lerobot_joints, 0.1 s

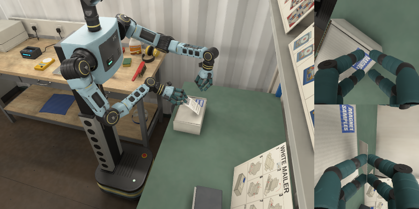R joints 16 5 -66 95 136 68 -106, 489 60 1019, 91 7 -40, 40 0 91, 0, tips 19 -5 130, 19 7 130, -19 6 130, -19 -5 130. L joints 55 19 -43 56 51 -101 -125, 568 199 1020, -12 -8 -99, 83 55 -14, 6, tips 18 11 131, 19 -11 131, -19 -11 131, -19 10 131. Torso joints 874. Base. Camera 660 -866 1846, -26 69 -67, 95 29 -6
{"right_j1.pos": 16.4, "right_j2.pos": 5.2, "right_j3.pos": -66.2, "right_j4.pos": 94.9, "right_j5.pos": 136.0, "right_j6.pos": 68.0, "right_j7.pos": -106.5, "right_grip.pos": 0, "right_thumb_x.pos": 19.0, "right_thumb_y.pos": -4.5, "right_thumb_z.pos": 130.2, "right_index_x.pos": 18.6, "right_index_y.pos": 6.6, "right_index_z.pos": 130.4, "right_middle_x.pos": -18.6, "right_middle_y.pos": 5.8, "right_middle_z.pos": 130.4, "right_ring_x.pos": -18.6, "right_ring_y.pos": -5.4, "right_ring_z.pos": 130.0, "left_j1.pos": 55.5, "left_j2.pos": 18.9, "left_j3.pos": -42.7, "left_j4.pos": 56.4, "left_j5.pos": 51.0, "left_j6.pos": -100.5, "left_j7.pos": -124.6, "left_grip.pos": 5, "left_thumb_x.pos": 18.4, "left_thumb_y.pos": 11.4, "left_thumb_z.pos": 130.6, "left_index_x.pos": 18.6, "left_index_y.pos": -10.6, "left_index_z.pos": 130.9, "left_middle_x.pos": -18.6, "left_middle_y.pos": -10.6, "left_middle_z.pos": 130.9, "left_ring_x.pos": -18.6, "left_ring_y.pos": 10.5, "left_ring_z.pos": 130.9, "t1.pos": 873.7, "forward.pos": 0.0, "left.pos": 0.0, "turn_left.pos": 0.0}

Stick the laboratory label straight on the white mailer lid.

{"right_j1.pos": 16.2, "right_j2.pos": 5.6, "right_j3.pos": -66.3, "right_j4.pos": 94.2, "right_j5.pos": 136.4, "right_j6.pos": 67.1, "right_j7.pos": -106.1, "right_grip.pos": 0, "right_thumb_x.pos": 19.0, "right_thumb_y.pos": 5.6, "right_thumb_z.pos": 125.2, "right_index_x.pos": 18.6, "right_index_y.pos": -11.3, "right_index_z.pos": 120.5, "right_middle_x.pos": -18.6, "right_middle_y.pos": -11.2, "right_middle_z.pos": 121.1, "right_ring_x.pos": -18.6, "right_ring_y.pos": 9.7, "right_ring_z.pos": 121.9, "left_j1.pos": 55.1, "left_j2.pos": 17.9, "left_j3.pos": -44.1, "left_j4.pos": 57.9, "left_j5.pos": 50.0, "left_j6.pos": -99.7, "left_j7.pos": -125.3, "left_grip.pos": 5, "left_thumb_x.pos": 18.4, "left_thumb_y.pos": 11.5, "left_thumb_z.pos": 130.6, "left_index_x.pos": 18.6, "left_index_y.pos": -11.0, "left_index_z.pos": 131.0, "left_middle_x.pos": -18.6, "left_middle_y.pos": -11.0, "left_middle_z.pos": 131.0, "left_ring_x.pos": -18.6, "left_ring_y.pos": 10.8, "left_ring_z.pos": 131.0, "t1.pos": 873.7, "forward.pos": 0.0, "left.pos": 0.0, "turn_left.pos": 0.0}
